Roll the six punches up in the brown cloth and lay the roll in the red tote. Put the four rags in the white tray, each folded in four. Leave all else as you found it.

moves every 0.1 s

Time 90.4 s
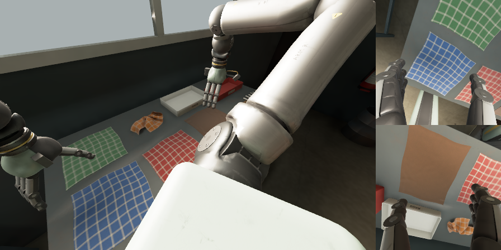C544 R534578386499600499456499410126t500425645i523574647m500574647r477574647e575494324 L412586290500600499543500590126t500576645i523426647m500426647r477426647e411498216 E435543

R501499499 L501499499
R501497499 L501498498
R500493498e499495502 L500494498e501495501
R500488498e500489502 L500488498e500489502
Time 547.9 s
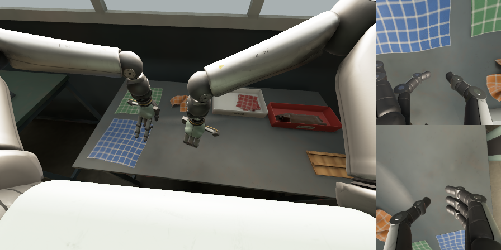C557 R509625318499600500459500409029t500475645i523522646m500522646r477522646e570513310 L457625341499600500541500591030t500524645i523398629m500477646r477398629e395522314 E505556

Ri500501500m500501500r500501500 B504544526
B505553532
B505559536
B505558536
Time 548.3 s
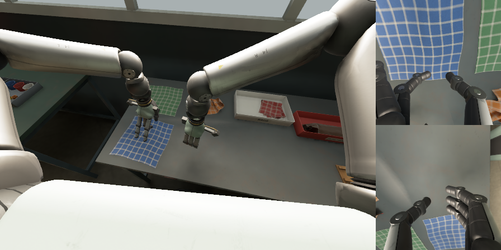C557 R509625318500600500459500409030t500475645i523523646m500523646r477523646e572513310 L458626341500600500541500591030t500524645i523398629m500477646r477398629e397522313 E505556

L502498498 B504555534
B504549530
B504540525
B503528518
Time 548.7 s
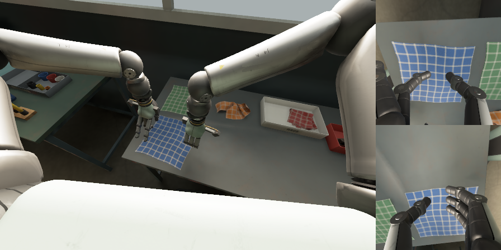C557 R510625318500600500459500409030t500475645i523523646m500523646r477523646e574512310 L459625341500600500541500591030t500524645i523398629m500477646r477398629e399522313 E505556

B501515510
hold
hold
hold
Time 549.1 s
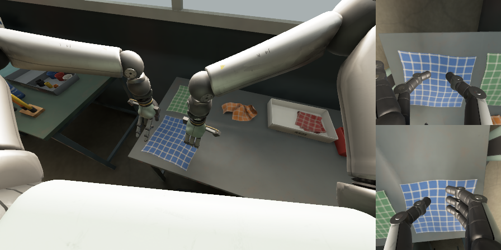C557 R510625318500600500459500409030t500475645i523523646m500523646r477523646e573512310 L459625341500600500541500591030t500524645i523398629m500477646r477398629e398522314 E505556

hold
hold
hold
hold
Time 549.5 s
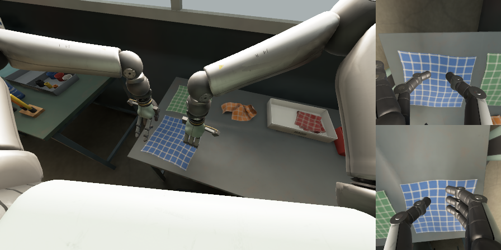C557 R510625318500600500459500409030t500475645i523523646m500523646r477523646e572513310 L458625341500600500541500591030t500524645i523398629m500477646r477398629e398522313 E505556

hold
hold
R501501499 L501500499
R500507499 L500507499
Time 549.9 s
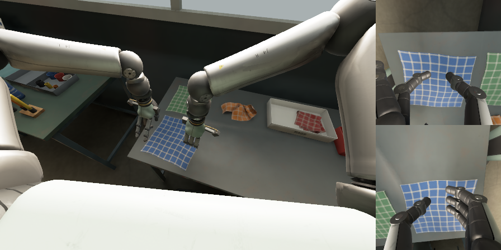C557 R509625318500600500459500409030t500475645i523523646m500523646r477523646e572513310 L458625341500600500541500591030t500524645i523398629m500477646r477398629e397522313 E505556

R501513499 L499514499
R501517499500499500500 L499518499500499500500
R501518499 L500519499
R502519499 L500519499
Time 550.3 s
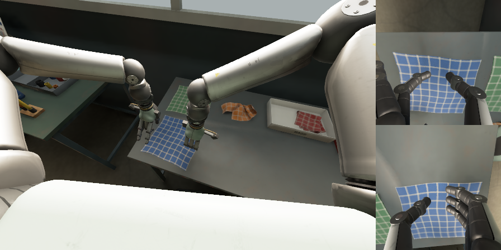C557 R510632318500600500459500409030t500475645i523523646m500523646r477523646e571518312 L458633341500600500541500591030t500524645i523398629m500477646r477398629e398526315 E505556

R502518499 L500519499
R502519499 L500520498
R502519499500499500500 L500519498500499500500
R501517499 L500517499
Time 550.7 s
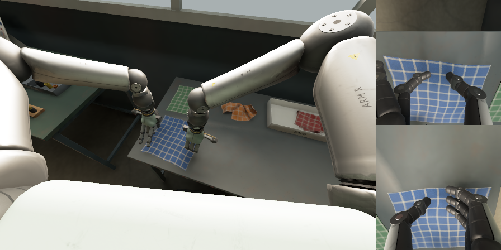C557 R510641318500600500460500408030t500475645i523523646m500523646r477523646e570524314 L457642341500600500540500592030t500524645i523398629m500477646r477398629e399531317 E505556

R500513499 L501514500
R501507499 L501507499
Re498500500
L500499499
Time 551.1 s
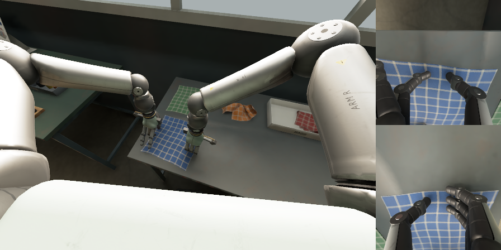C557 R510644318500600500460500408030t500475645i523523646m500523646r477523646e569526314 L457646341500600500540500592030t500524645i523398629m500477646r477398629e400534317 E505556

hold
R500500499
R501502500 L501501499
R501503499 L501503499
